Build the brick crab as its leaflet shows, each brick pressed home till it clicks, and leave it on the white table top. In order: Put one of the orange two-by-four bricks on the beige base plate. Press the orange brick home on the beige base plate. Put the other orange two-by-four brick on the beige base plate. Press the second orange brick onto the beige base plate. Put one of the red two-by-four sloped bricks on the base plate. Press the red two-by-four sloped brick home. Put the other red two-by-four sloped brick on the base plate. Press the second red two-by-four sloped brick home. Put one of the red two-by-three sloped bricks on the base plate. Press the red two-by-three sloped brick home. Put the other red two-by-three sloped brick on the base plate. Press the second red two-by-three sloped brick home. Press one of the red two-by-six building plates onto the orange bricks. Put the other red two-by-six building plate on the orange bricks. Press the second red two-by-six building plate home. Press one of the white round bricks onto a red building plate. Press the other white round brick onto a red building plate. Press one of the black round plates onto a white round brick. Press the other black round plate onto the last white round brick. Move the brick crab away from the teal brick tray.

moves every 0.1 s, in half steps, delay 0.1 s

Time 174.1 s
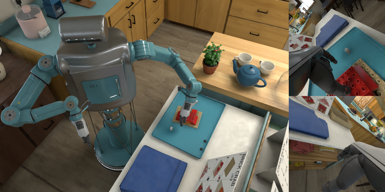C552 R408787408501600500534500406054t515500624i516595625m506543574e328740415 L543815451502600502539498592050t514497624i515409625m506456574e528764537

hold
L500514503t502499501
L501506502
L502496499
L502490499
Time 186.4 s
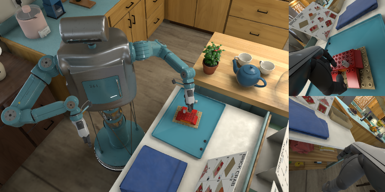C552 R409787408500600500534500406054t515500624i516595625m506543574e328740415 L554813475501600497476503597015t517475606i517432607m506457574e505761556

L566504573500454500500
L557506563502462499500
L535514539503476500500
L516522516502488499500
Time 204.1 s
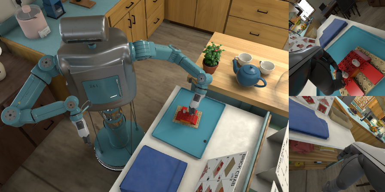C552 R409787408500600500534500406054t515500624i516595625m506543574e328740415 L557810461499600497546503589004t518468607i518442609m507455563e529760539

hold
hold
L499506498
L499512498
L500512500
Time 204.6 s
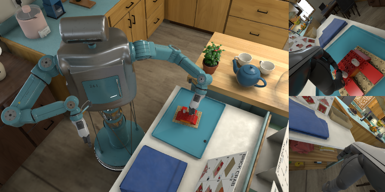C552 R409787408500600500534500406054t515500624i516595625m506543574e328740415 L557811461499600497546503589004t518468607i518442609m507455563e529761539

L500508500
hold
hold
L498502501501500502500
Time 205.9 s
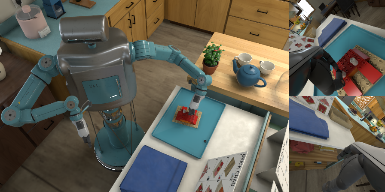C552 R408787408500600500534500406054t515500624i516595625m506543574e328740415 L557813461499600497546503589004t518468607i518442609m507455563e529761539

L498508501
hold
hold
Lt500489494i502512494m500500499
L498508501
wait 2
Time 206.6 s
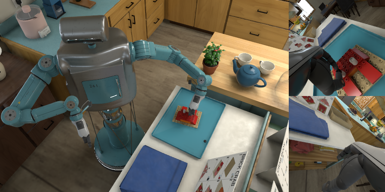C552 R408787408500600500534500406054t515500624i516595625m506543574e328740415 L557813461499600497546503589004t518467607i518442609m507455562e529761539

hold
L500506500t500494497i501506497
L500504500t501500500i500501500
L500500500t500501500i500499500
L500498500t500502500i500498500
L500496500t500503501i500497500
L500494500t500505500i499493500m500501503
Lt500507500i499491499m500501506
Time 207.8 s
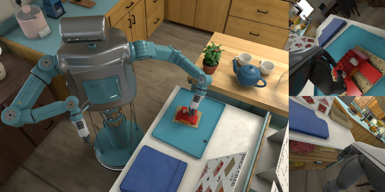C552 R409786408500600500534500406054t515500624i516595625m506543574e328740415 L557812461499600497546503589016t517475607i517432608m507456570e529761539

L503488493
L506480481
L515490452
L526506423
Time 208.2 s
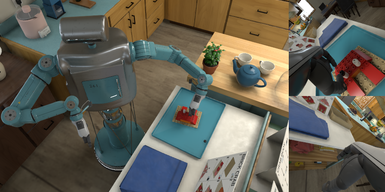C552 R408786408500600500534500406054t515500624i516595625m506543574e328740415 L558810458499600497546503589015t517474606i517431608m507457574e533760535

L533512404
L535514397m500500501
L535514397
L535514397
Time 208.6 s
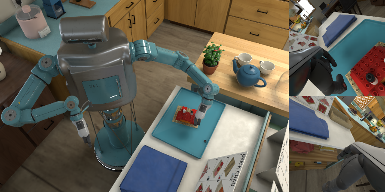C552 R409786408500600500534500406054t515500624i516595625m506543574e328740415 L564812438498600498546503589015t517474606i517431608m507457574e542760516

L533512404
L529512416
L518520446
L506526474
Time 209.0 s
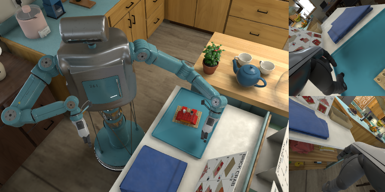C552 R409787408500600500534500406054t515500624i516595625m506543574e328740415 L571815419498600498546503589015t517474606i517431608m507457574e545760496

L500520493
hold
hold
hold
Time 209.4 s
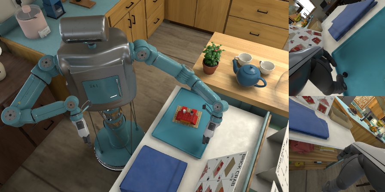C552 R409787408500600500534500406054t515500624i516595625m506543574e328740415 L571818418498600498546503589015t517474606i517431608m507457574e544761494

L498512501
L498522501
L500528500
L500526500
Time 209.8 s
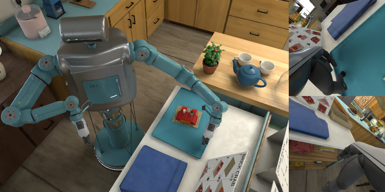C552 R409787408500600500534500406054t515500624i516595625m506543574e328740415 L571822418498600497546503589015t517474606i517431608m507457574e543762493

L500524500
L500520500
hold
hold
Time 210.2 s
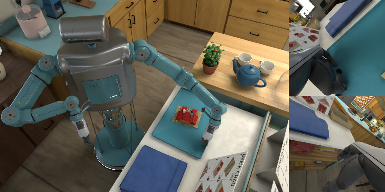C552 R409787408500600500534500406054t515500624i516595625m506543574e328740415 L571826418498600498546503589015t517474606i517431608m507457574e542764492

L500500500
hold
Lt500498500i500503500
Lt500495500i500505500
Li500505500
Li501505500
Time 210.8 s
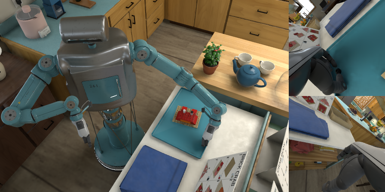C552 R409787408500600500534500406054t515500624i516595625m506543574e328740415 L571826418499600497546503589010t518471606i517435608m507457574e542764492

Li501505500
Lt500499500i501505500
Lt500498500i500505500
Lt500497500i500505500
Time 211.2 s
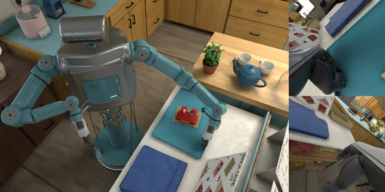C552 R409787408500600500534500406054t515500624i516595625m506543574e328740415 L571826418499600497546503589005t517469606i519441608m507457574e542764492

Li500503500
Lt501498498i501503498m500500499
Lt501497498m500500497
Lt500495498i501505497
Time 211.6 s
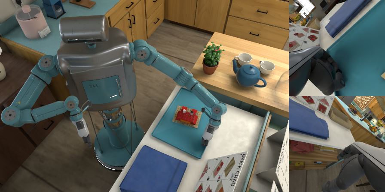C552 R409787408500600500534500406054t515500624i516595625m506543574e328740415 L571826418499600497546503589003t518468607i518442609m507457574e542764492

Lt500495498i501506497m500500497
Li501507497m500500497
Lt500494497m500500497
L500498500i501508496m500500497
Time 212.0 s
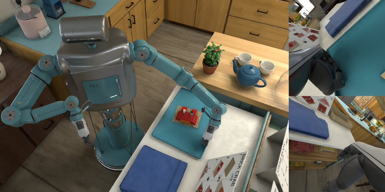C552 R409787408500600500534500406054t515500624i516595625m506543574e328740415 L571826418499600497546503589003t518467607i519442609m507457570e542764492

L500486500
L502472499t501492496i502509495m500500497
L500466500
L498466501t501491495i502510494m500499497
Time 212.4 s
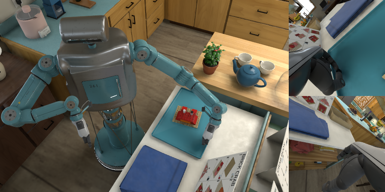C552 R409787408500600500534500406054t515500624i516595625m506543574e328740415 L571822418499600497546503589003t518467607i519442609m507457566e543762494

L497468507
L495472513
L485476528m500499498
L475480547
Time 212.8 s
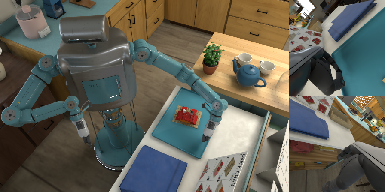C552 R409787408500600500534500406054t515500624i516595625m506543574e328740415 L570816420499600497546503589004t518468607i518442609m507456564e545761500

L461484569
L453486587
L449488595
L446488597
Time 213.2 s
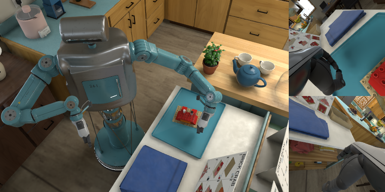C552 R409787408500600500534500406054t515500624i516595625m506543574e328740415 L562812435499600497546503589004t518468607i518442609m507455563e541760521

L447486598
L449486597
L451488591
L458492579
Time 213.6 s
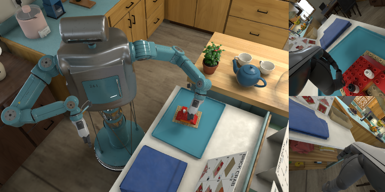C552 R409787408500600500534500406054t515500624i516595625m506543574e328740415 L551809456499600497546503589004t518468607i518442608m507455563e529759541

L471504552
L484514526
L494514509
L500506503
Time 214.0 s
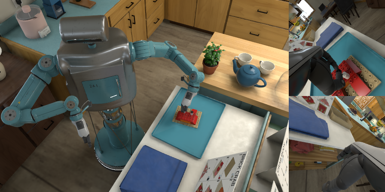C552 R408787408500600500534500406054t515500624i516595625m506543574e328740415 L545810465499600497546503589004t518468607i518442608m507455563e523759547

hold
hold
L500506500
L500512500
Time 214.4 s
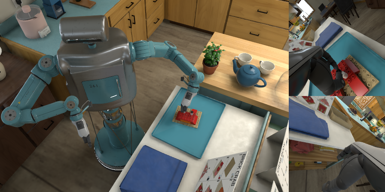C552 R409787408500600500534500406054t515500624i516595625m506543574e328740415 L545811466499600497546503589004t518468607i518442608m507455563e523759547

L500512500
L500508500
hold
Lt499490495
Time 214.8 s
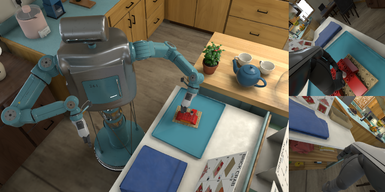C552 R408786408500600500534500406054t515500624i516595625m506543574e328740415 L545812466499600497546503589004t518468607i518442608m507455563e523760546

hold
hold
L500504500
L500508500
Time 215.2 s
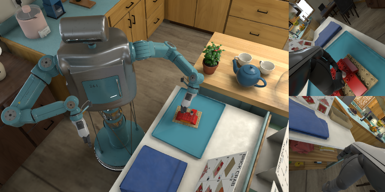C552 R408787408500600500534500406054t515500624i516595625m506543574e328740415 L545812466499600497546503589004t517467607i518442608m507455563e523760546

L500512500
L500512500
hold
hold
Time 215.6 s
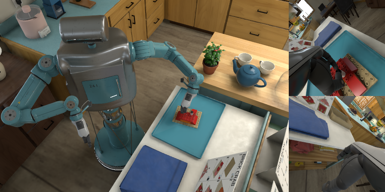C552 R408787408500600500534500406054t515500624i516595625m506543574e328740415 L545813466499600497546503589004t517467607i518442608m507455563e523760546

L500506500t501493496i502508496
L500504500t500498499i500503499
L500500500t500501500i500499500
L500498500t500502500
Lt500503501i500498500
L500496500t500504500i499494500m500501502
L500496500t500507500i499491500m500501506
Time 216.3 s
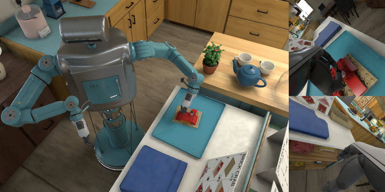C552 R409787408500600500534500406054t515500624i516595625m506543574e328740415 L545813466499600497546503589007t517470607i518440608m507455563e523760546

Lt500504499i499493499m500502507
Lm500501507
Lm499500506
Li500499500
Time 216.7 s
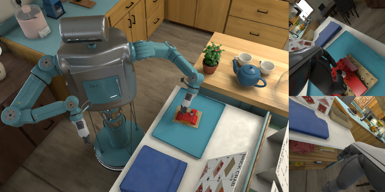C552 R409786408500600500534500406054t515500624i516595625m506543574e328740415 L545813466499600497546503589015t517475606i517432608m507457571e523760546

Lt500502504i499496506
Lt501512514i498485515m500500501
Lt501524518i498472516
Lt500530512i499469508
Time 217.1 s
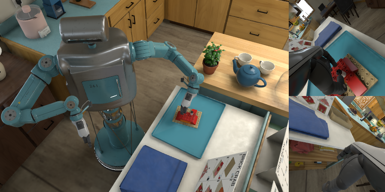C552 R409787408500600500534500406054t515500624i516595625m506543574e328740415 L545813466499600497546503589028t518482616i515421620m506457574e523760546

Lt499526503
Lt498515499
Lt498507499i501498500
hold
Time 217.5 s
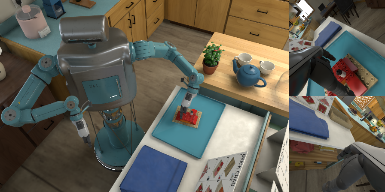C552 R409787408500600500534500406054t515500624i516595625m506543574e328740415 L545813466499600497546503589071t516511623i515395624m506457574e523760546

hold
L502488496500498500500t499493501i500503501
L505478489502496499500t500490501i500508501
L512484472503488498500i500511501
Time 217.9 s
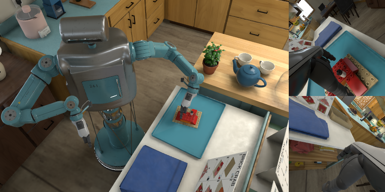C552 R409787408500600500534500406054t515500624i516595625m506543574e328740415 L546811465499600498545503589067t515508624i516396624m506457574e524759546

L519500457503484498500t500494500i500507500
L515514465502488499500t500495501i500504501
L507520485502494499500t499498500i499501500
L500516497
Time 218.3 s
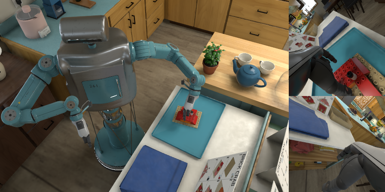C552 R409787407500600500534500406054t515500624i516595625m506543574e328740415 L549812459500600500538500593054t515500625i516406626m506457574e527761542

L500506500
hold
hold
L500514500
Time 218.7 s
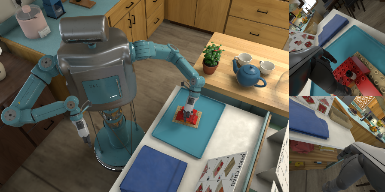C552 R409787408500600500534500406054t515500624i516595625m506543574e328740415 L549813459500600500537500593053t515500624i515406625m506457574e527761542

L500526500
L500530500
L500528500
L500518500
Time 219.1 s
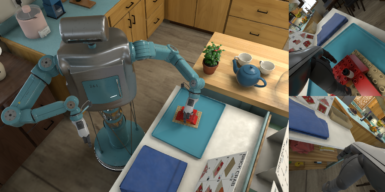C552 R409787408500600500534500406054t515500624i516595625m506543574e328740415 L549818459500600500537500593053t515500624i515406625m506457574e526763541

hold
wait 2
Lt500493500i500507500
Lt500488500i500512500
Lt500487500i500513500
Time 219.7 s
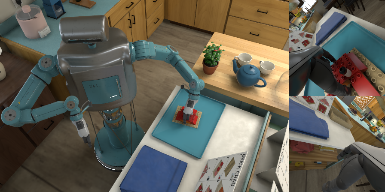C552 R409787408500600500534500406054t515500624i516595625m506543574e328740415 L549819458500600500537500593048t515496624i515410625m506457574e526763541

Lt501495500i501504500
Lt501488500i501512500m500500498
Lt501477497i502523497m500500497
Lt502470495i503530495m500500497
Lm500500497
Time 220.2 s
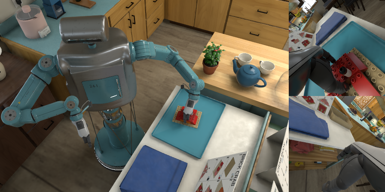C552 R409787408500600500534500406054t515500624i516595625m506543574e328740415 L549819459500600500537500593037t515489624i515417625m506457571e526763541

Lt502469494i503532494m500500497
Lt502469494m500500497
Lm500500497
Lm500500497
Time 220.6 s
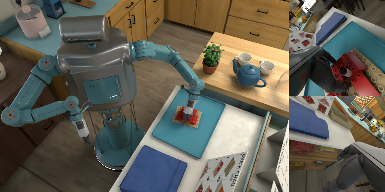C552 R409787408500600500534500406054t515500624i516595625m506543574e328740415 L549819459500600500537500593037t515489625i515417625m506456568e526763541

Lm500500497
Li503531494m500500497
Lt502470494i503530494m500499498
Lm500499498
Lt502471494
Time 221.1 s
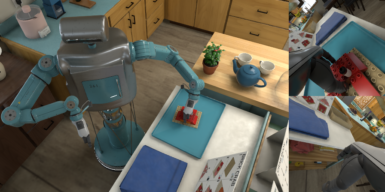C552 R409787408500600500534500406054t515500624i516595625m506543574e328740415 L549819459500600500537500593038t515489624i515417625m506455563e526763541

L500500500i503529494
Lt502471495i503529495
Lt502472495i503528495
Lt502473495i503527495
Lt502474496i503526496
Li502526496
hold
hold
hold
Li503527495
Lt502472495
Li503528495
Li502528495
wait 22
L500482500
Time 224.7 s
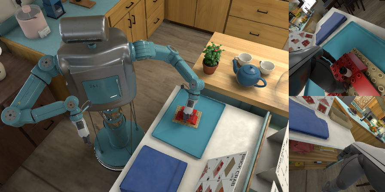C552 R409787408500600500534500406054t515500624i516595625m506543574e328740415 L549819459500600500537500593038t515489624i515417625m506455563e525763541

L503466498500498500500
L520466486500488500500
L538478474500474500500i502527495
L562488456500458500500
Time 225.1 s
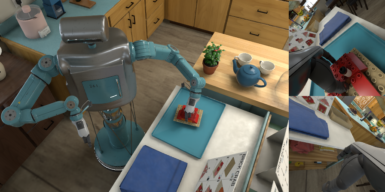C552 R408786408500600500534500406054t515500624i516595625m506543574e328740415 L553814456500600500528500596038t515489624i515417625m506455563e528762540

L579496442500448500500
L587500436500442500500
L589500435500440500500t502473495
L589500435499440498500
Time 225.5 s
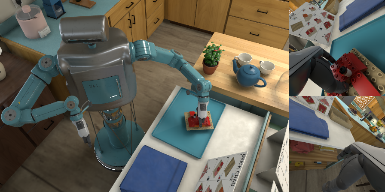C552 R409787408500600500534500406054t515500624i516595625m506543574e328740415 L570813443499600500488499599038t515489624i514417625m506455563e533765528

L589500435499440498500t502473496
L589500435499440498500i503526496
L590498434499440498500
L589500432500440497500t501474496
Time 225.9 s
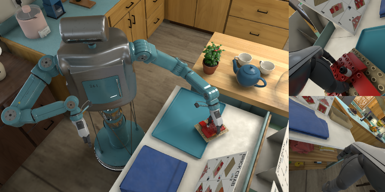C552 R409786408500600500534500406054t515500624i516595625m506543574e328740415 L589814429499600500447500585038t515489624i514417625m506455563e538767510

L588500433500440497500
L581500441500444497500t501472495i503527495
L568502450499454498500
L541514468499472498500i503528495
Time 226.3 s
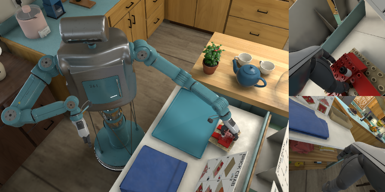C552 R409787408500600500534500406054t515500624i516595625m506543574e328740415 L606814417499600500418499558038t515489624i515417625m506455563e540764487

L517524486500488497500
L502520496
hold
hold
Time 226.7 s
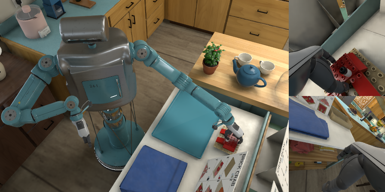C552 R409787408500600500534500406054t515500624i516595625m506543574e328740415 L608818415500600500415500553038t515489624i515417625m506455563e540764483

L500500500500500500500i503527495
hold
L500498500
hold
Li503528495
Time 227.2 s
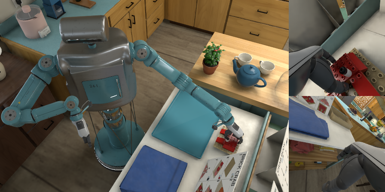C552 R409787408500600500534500406054t515500624i516595625m506543574e328740415 L608818415500600500415500553038t515489624i515417625m506455563e540764483

L500500500
L500508500t502472495i502528495
L500518500t502471495
L500518500i502529495
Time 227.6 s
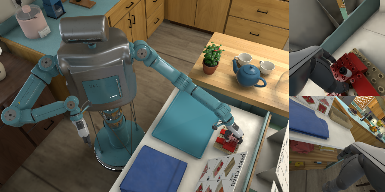C552 R409787408500600500534500406054t515500624i516595625m506543574e328740415 L608820415500600500415500553038t515489624i515417625m506455563e539764482

L500510500
L500504500i503528495
hold
hold
hold
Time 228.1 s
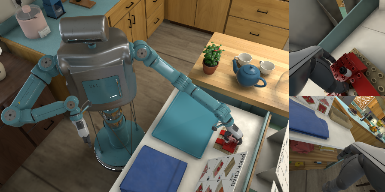C552 R408787408500600500534500406054t515500624i516595625m506543574e328740415 L608821415500600500415500553038t515489624i515417625m506455563e539764481

Li502529495
hold
Lt503471495
Lt501485499i501515499
L500500500t501500500i501500500
Lt500501500i500499500
Lt500501500i500499500
Lt500502500i500499500
Lt500502500i500498500
Lt500509500i500492500m500501504
Li500491500m500502507
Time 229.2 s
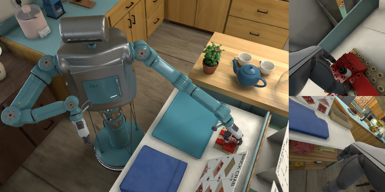C552 R409787408500600500534500406054t515500624i516595625m506543574e328740415 L608821415500600500415500553046t515494625i515412626m506456564e539764482

Lt500506500i500495500m500501508
Lm500500506
Lt501500500m500499504
Lm500499503
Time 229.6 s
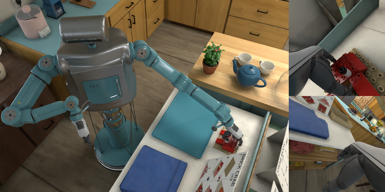C552 R409787408500600500534500406054t515500624i516595625m506543574e328740415 L608821415500600500415500553054t515500625i515406626m506457572e539764482

hold
Lm500500501
hold
L500492500
L500476500
L501456502
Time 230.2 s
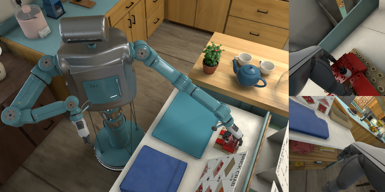C552 R409787408500600500534500406054t515500624i516595625m506543574e328740415 L608820415500600500415500553053t515500625i515407626m506456574e540764482

L500438500
L493424505
L482416513
L463418524
